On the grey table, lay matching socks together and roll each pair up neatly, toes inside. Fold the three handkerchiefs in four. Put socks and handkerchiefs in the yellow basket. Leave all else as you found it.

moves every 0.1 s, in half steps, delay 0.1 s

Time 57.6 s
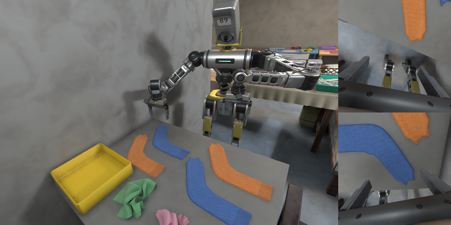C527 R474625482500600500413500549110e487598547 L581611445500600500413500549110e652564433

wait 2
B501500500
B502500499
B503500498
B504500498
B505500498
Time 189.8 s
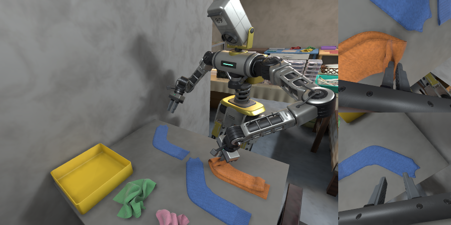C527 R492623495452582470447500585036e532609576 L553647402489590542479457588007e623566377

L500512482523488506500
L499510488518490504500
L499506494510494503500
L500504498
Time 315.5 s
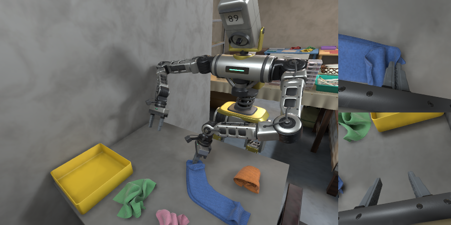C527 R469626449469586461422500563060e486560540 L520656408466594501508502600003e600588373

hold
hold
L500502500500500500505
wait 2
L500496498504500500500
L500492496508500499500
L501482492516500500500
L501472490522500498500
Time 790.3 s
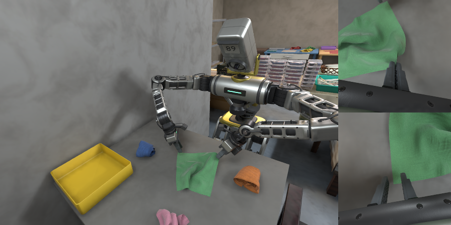C527 R504650428534594496490500400028e478573497 L549645404455586523573521565002e633577355

R498516500
R500522500
R500520500500498498500
R500512500
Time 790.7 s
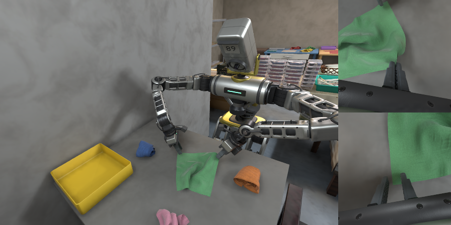C527 R504654428534594497490500400028e478575497 L549645404455586523573521565002e633577355

R500504500500500500500
hold
R500500500
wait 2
R500502500
R500504500
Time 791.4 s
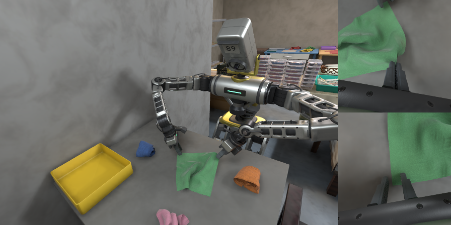C527 R504655428534594497491500400028e478576496 L549645404455586523573521565002e633577355

R500504500
hold
R500502500
R500504500
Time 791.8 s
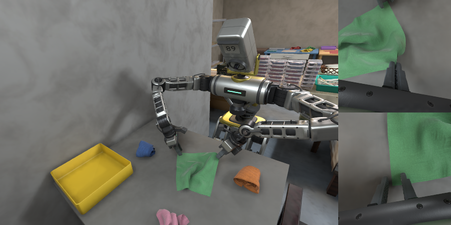C527 R504655428534594497491500400028e478576496 L549645404455586523573521565002e633577355

hold
hold
hold
R500500500500500500497
hold
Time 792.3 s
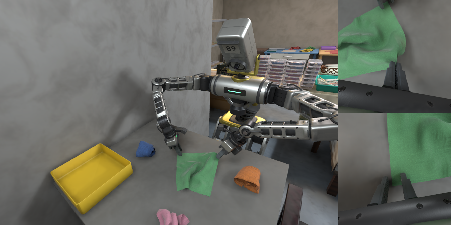C527 R504656428534594497491500400028e478576496 L549645404455586523573521565002e633577355

R500500500500500500497
hold
R500500500500500500497
hold
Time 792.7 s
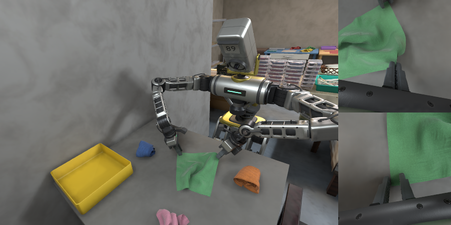C527 R504656428534594497491500400022e478576496 L549645404455586523573521565002e633577355

R500502500500500500497
hold
R500502500500500500497
R500504500
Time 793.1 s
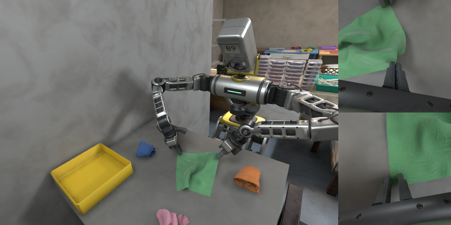C527 R504656428534594497491500400016e478576496 L549645404455586523573521565002e633577355

R500504500500500500497
hold
R500502500500500500497
hold
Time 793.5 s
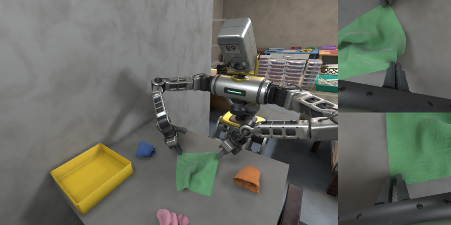C527 R504656428534594496491500400011e478576496 L549645404455586523573521565002e633577355

R500502500500500500497
hold
hold
hold
R500504500
hold
R500502500
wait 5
R500504500
hold
R500502500
hold
hold
hold
R500500498500500500527
R500498498
R500496496
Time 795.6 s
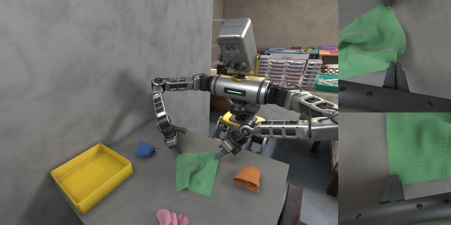C527 R504656428534594497491500400000e478576496 L549645404455586523573521565002e633577355

R500494496
hold
hold
hold
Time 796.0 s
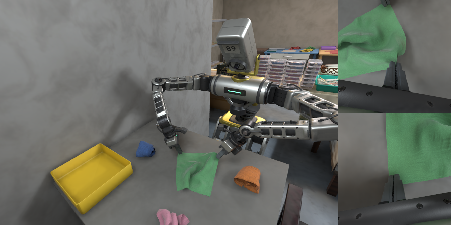C527 R504655428534594497491500400016e478576496 L549645404455586523573521565002e633577355

hold
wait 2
R498502500502500500500
R498504500
R500506498
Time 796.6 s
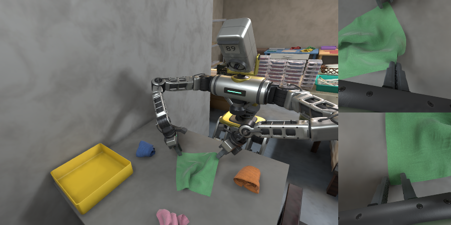C527 R504655427534594497491500400027e478576496 L549645404455586523573521565002e633577355

R500506500
hold
R500502500500502500500
hold
hold
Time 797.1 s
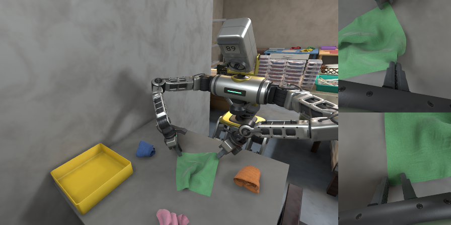C527 R504656427534594497490500400027e478577495 L549645404455586523573521565002e633577355

hold
R500504500
R500506500
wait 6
R500508500
hold
hold
R498502500502500504500
R498502500501500508500
R496500500503500514500
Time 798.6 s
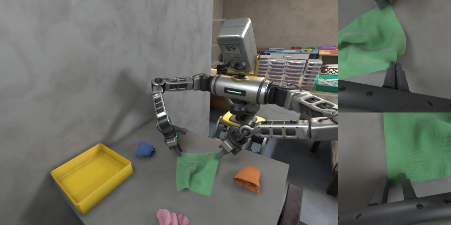C527 R504656427532595497490501401027e478576495 L549645404455586523573521565002e633577355

R494496499502502522500
R496494498501502526500
R496494498501502526500
R496498500504502524500
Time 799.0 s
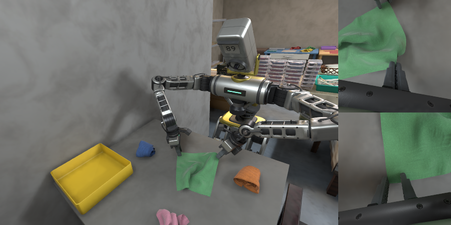C527 R503655427517599498489500401027e478573493 L549645404455586523573521565002e633577355

R498500500504502522500
R500504498502502518500
R500508498501502512500
R500508500501500506500
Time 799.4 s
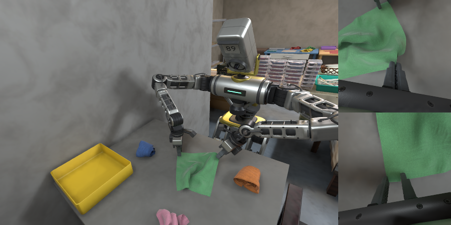C527 R503655427503600500487500401027e480569488 L549645404455586523573521565002e633577355

R500508500
R500506500
hold
hold
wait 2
